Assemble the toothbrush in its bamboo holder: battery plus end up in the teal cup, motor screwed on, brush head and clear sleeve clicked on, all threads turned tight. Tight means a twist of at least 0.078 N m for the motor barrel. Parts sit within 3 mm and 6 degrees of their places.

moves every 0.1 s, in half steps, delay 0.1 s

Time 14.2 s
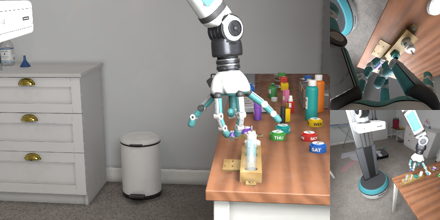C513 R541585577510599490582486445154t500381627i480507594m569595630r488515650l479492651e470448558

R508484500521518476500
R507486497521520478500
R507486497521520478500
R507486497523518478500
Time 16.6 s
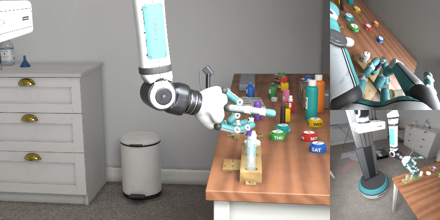C513 R549578573590530532521536409154t500381627i480507594m569595630r488515650l479492651e475457548

R504510501505502493500
R502508500
hold
hold
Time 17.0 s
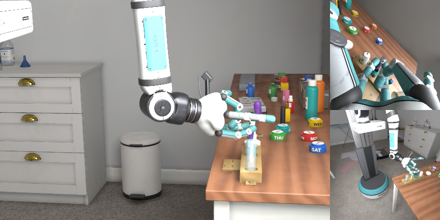C513 R550580573591525532521538410154t500381627i480507594m569595630r488515650l479492651e476464549

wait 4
R499502496500498500500
R497506493
R497508493500498500500
R497508493
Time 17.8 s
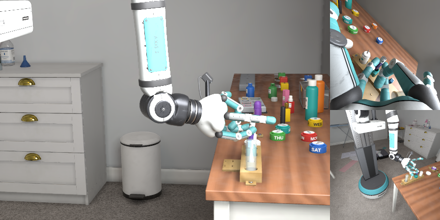C513 R550581573591525533522538410154t500381627i480507594m569595630r488515650l479492651e477465548

R499506494
R501506496
R502506498
R502506498
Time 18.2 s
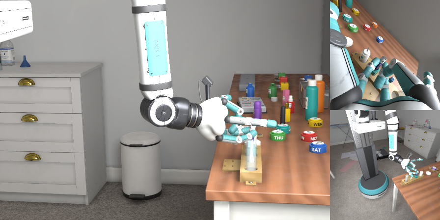C513 R550583572591525534522538410154t500381627i480507594m569595630r488515650l479492651e477467547

R500504498
R496506497
R496508497
R496512497
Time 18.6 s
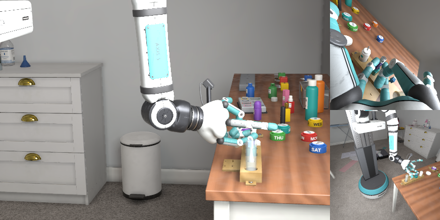C513 R550585572591525534522538410154t500381627i480507594m569595630r488515650l479492651e477469547

R496512497
R496512497
R498512498
R498510500
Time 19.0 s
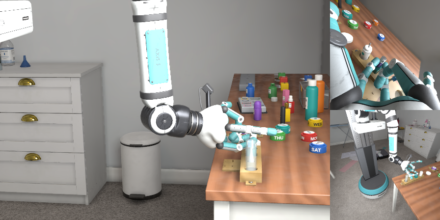C513 R550588572591525534522538410154t500381627i480507594m569595630r488515650l479492651e478472547

R496504499
R496500497
hold
hold
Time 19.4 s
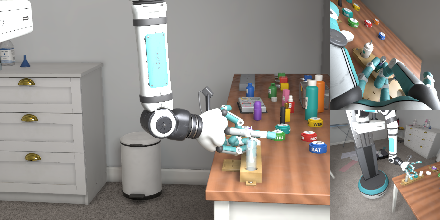C513 R550589572591525534522538410154t500381627i480507594m569595630r488515650l479492651e478473547

Rr497504500l495499500
hold
hold
Rr497503500l495499500
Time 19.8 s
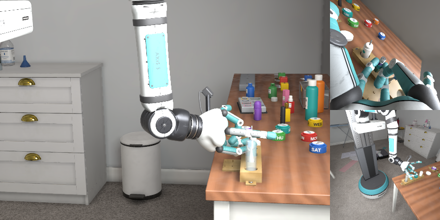C513 R550589572591525534522538410156t500381627i480507594m569595630r487518650l476491650e478473547

Rr496504500l495499500
Rr495504501l495500501
Rl499500501
Rr500500501l502501500
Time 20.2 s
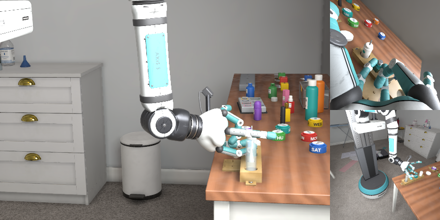C513 R550589572591525534522538410158t500381627i480507594m569595630r483522650l471490651e478473547

Rr502499500l504501500
Rr504497500
Rr502498500
hold
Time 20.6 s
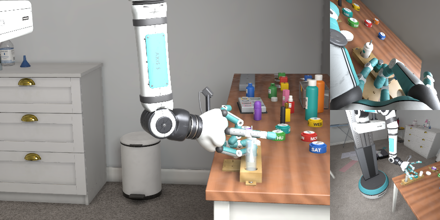C513 R550589572591525534522538410158t500381627i480507594m569595630r485521651l474491651e478473547

R498494500498500500500
R496480501496498501500r499499499l502501499
R492466500491498504500
R492462500480496506500r498502499l498500499
